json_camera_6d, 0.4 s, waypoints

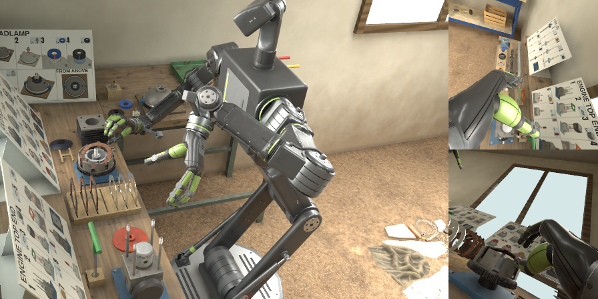R -411 -44 1867, -52 61 -59, 1 -69 -72, 26, tips 15 26 124, 24 68 125, 6 68 125, -10 40 64, -22 40 57. L -146 72 1191, -81 58 5, -50 -75 43, 96, tips 15 12 123, 21 -106 124, 4 -106 125, -13 -107 122, -28 -104 102. Base. Camera 1186, 14 -81 -57
{"right": {"position": [-0.411, -0.044, 1.867], "rotation": [0.852, 0.380, -0.359, 0.005, -0.692, -0.722], "gripper": 0.026, "thumb": [0.015, 0.026, 0.124], "index": [0.024, 0.068, 0.125], "middle": [0.006, 0.068, 0.125], "ring": [-0.010, 0.040, 0.064], "little": [-0.022, 0.040, 0.057]}, "left": {"position": [-0.146, 0.072, 1.191], "rotation": [-0.288, -0.329, -0.900, -0.503, -0.747, 0.434], "gripper": 0.096, "thumb": [0.015, 0.012, 0.123], "index": [0.021, -0.106, 0.124], "middle": [0.004, -0.106, 0.125], "ring": [-0.013, -0.107, 0.122], "little": [-0.028, -0.104, 0.102]}, "base": [0.000, 0.000, 0.000]}

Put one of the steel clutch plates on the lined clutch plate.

{"right": {"position": [-0.414, -0.043, 1.864], "rotation": [0.885, 0.359, -0.297, -0.104, -0.469, -0.877], "gripper": 0.030, "thumb": [0.015, 0.024, 0.124], "index": [0.024, 0.069, 0.125], "middle": [0.006, 0.070, 0.125], "ring": [-0.010, 0.040, 0.066], "little": [-0.022, 0.040, 0.059]}, "left": {"position": [-0.146, 0.071, 1.191], "rotation": [-0.288, -0.328, -0.900, -0.503, -0.747, 0.434], "gripper": 0.096, "thumb": [0.015, 0.012, 0.123], "index": [0.021, -0.106, 0.124], "middle": [0.004, -0.106, 0.125], "ring": [-0.013, -0.107, 0.122], "little": [-0.028, -0.104, 0.102]}, "base": [0.000, 0.000, 0.000]}
